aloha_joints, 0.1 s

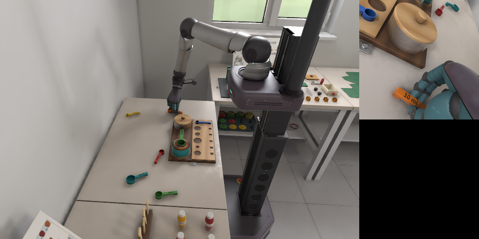R joints 37 85 -17 71 -122 -63 16, 404 -258 18, 0 0 -100, 23 97 0, 8, tips 15 36 124, 23 59 125, 7 58 125, -10 40 64, -21 39 58. Torso joints 890. Base. Camera 348 966 845, 2 -81 -59, -100 -4 2
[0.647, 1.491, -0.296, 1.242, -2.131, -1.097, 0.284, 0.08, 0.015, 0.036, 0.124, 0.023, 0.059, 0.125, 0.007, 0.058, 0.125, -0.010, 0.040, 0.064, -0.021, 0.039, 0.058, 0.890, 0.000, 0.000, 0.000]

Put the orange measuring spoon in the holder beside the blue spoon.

[0.639, 1.447, -0.301, 1.288, -2.132, -1.101, 0.278, 0.00, 0.016, 0.045, 0.121, 0.023, 0.055, 0.124, 0.006, 0.054, 0.123, -0.010, 0.040, 0.061, -0.020, 0.039, 0.055, 0.890, 0.000, 0.000, 0.000]
